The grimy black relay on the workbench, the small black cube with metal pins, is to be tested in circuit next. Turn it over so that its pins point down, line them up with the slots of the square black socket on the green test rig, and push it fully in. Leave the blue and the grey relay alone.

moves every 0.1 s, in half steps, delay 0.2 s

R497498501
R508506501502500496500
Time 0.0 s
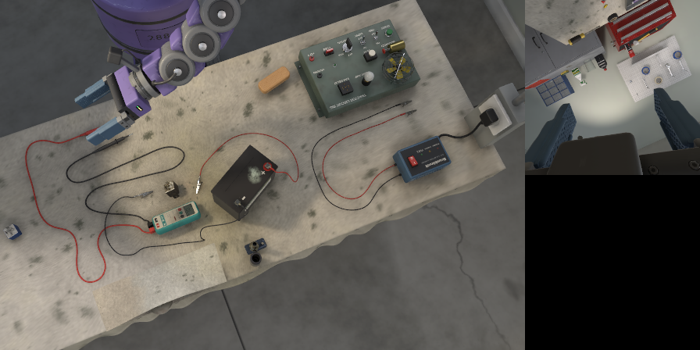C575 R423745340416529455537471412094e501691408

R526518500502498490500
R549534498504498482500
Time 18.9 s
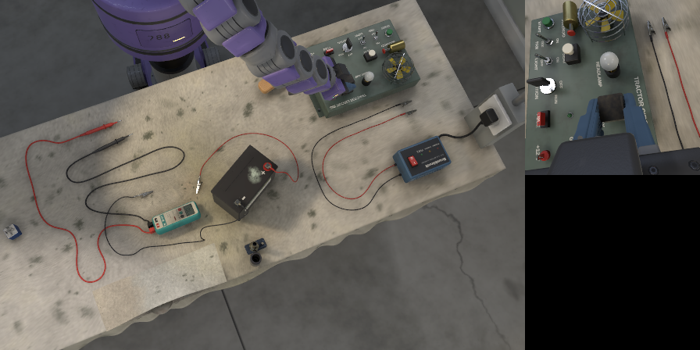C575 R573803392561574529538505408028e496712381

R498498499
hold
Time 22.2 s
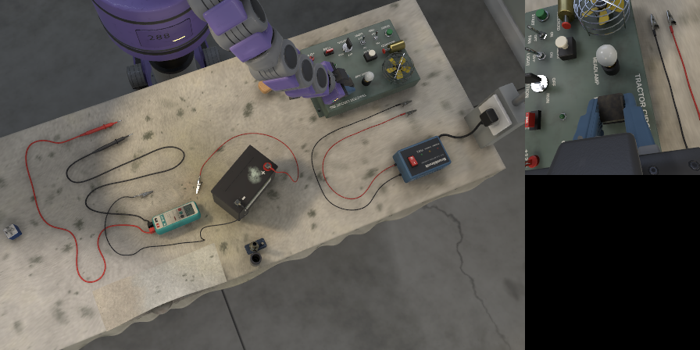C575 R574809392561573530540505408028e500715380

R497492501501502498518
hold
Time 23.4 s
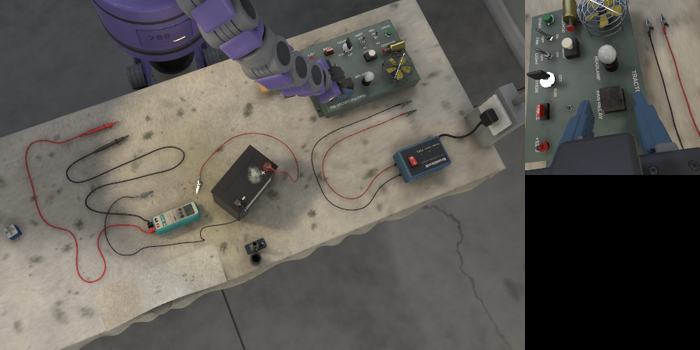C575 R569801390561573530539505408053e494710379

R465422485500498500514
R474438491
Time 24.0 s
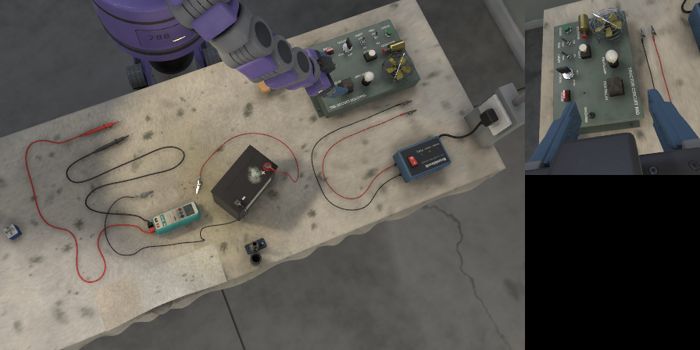C575 R560782385561574530539505408080e483692379

hold
hold
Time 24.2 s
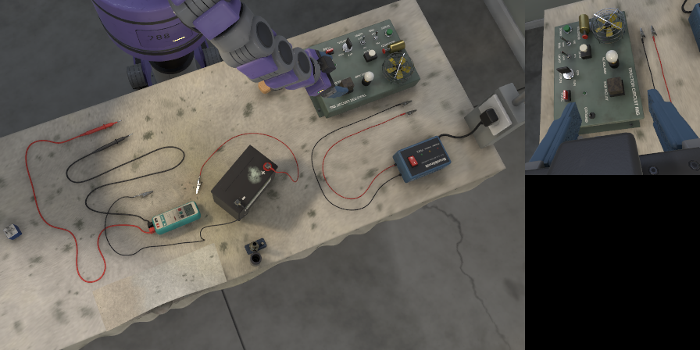C575 R560782385561574530539505408080e484691379

hold
hold
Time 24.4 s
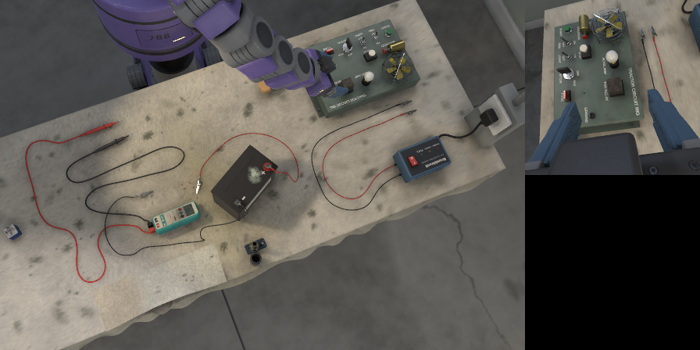C575 R560782385561574530539505408080e484691379

hold
hold
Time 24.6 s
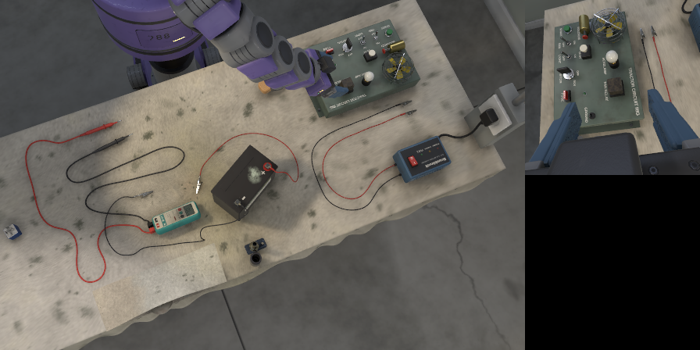C575 R560782385561574530540505408080e484691379

hold
hold
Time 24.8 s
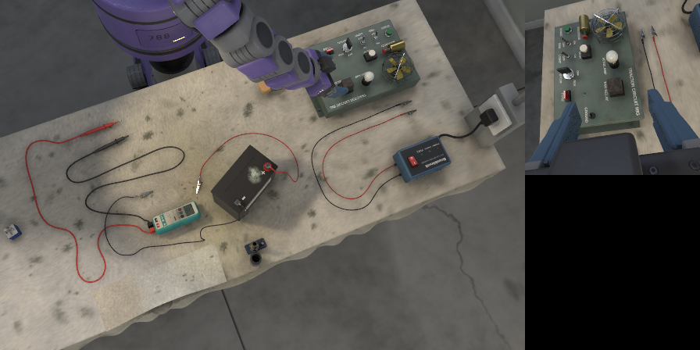C575 R560782385561574530540505408080e484691379

hold
hold
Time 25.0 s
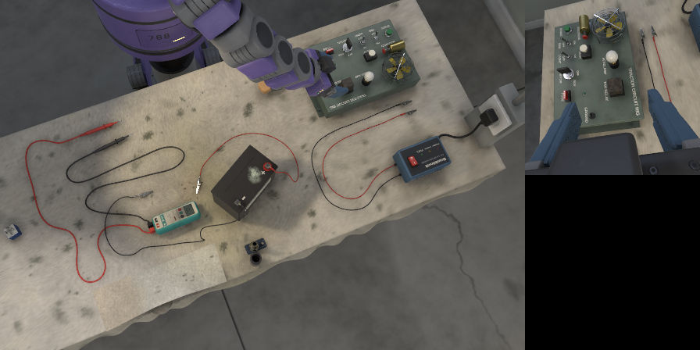C575 R560782385561574530540505408080e484691379

done
